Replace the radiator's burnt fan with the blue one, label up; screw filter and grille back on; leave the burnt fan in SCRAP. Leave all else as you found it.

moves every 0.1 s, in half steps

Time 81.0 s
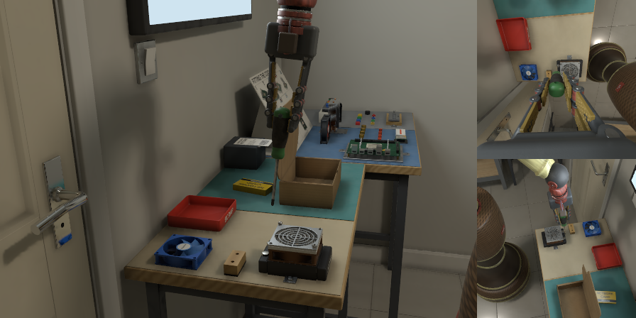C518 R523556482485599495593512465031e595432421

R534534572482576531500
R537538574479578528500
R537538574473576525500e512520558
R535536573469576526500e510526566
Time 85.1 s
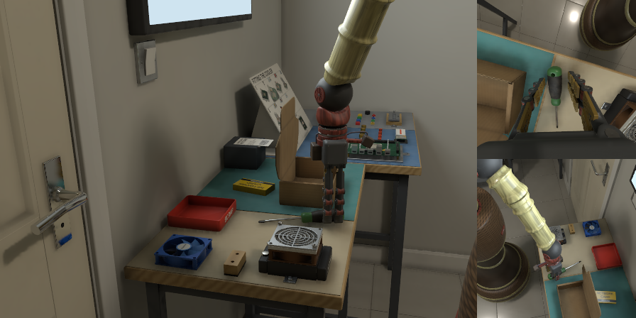C518 R553618514500600500503500400052e582461463

R499442497
R497430492
R495430482500502500500
R485442465500506500500
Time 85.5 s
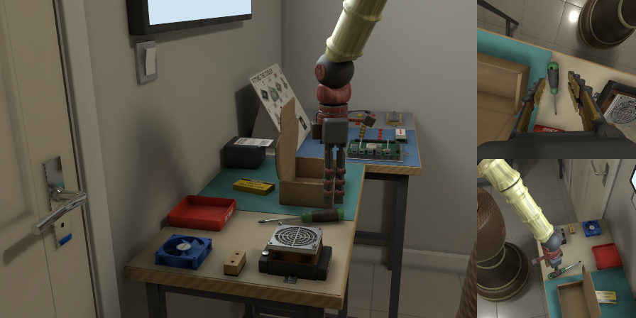C518 R552604512500600500502500400052e585453457

R473458448500508500500
R466470430498512499500
R459476420498514499500
R458478418500514500500
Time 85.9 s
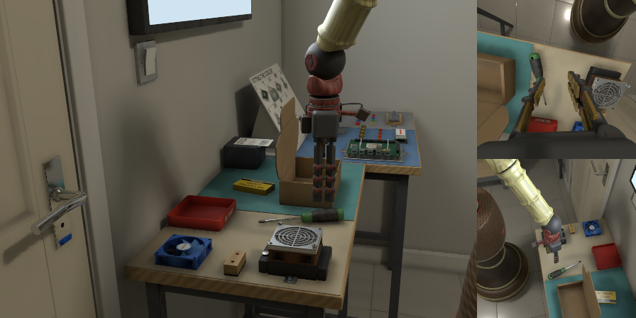C518 R544598497500600500493500400052e583446447

R459478416499514502500
R459476416497514501500
R460478419497514501500
R460480419499512502500
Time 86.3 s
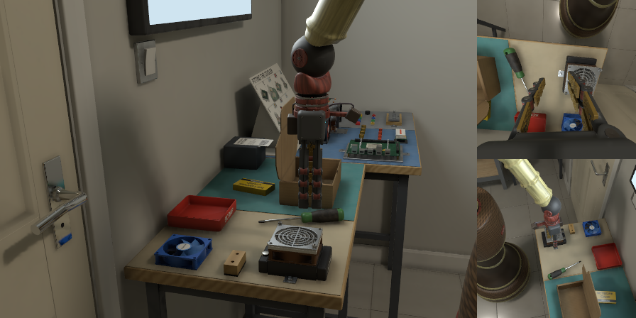C518 R536595482500600500484500401052e581442436

R459480420499514502500
R464490429497514501500
R472508444497512501500
R483522464497510501500
